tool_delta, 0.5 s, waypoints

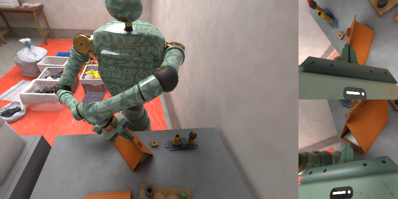R -133 651 454, 79 61 -6, -7 -1 -100, 0. L -50 574 364, 61 79 3, -65 51 -56, 2. Base. Camera 709, 4 67 74, 100 -6 0

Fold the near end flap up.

R477517478 L500500501500500500524 B500500500
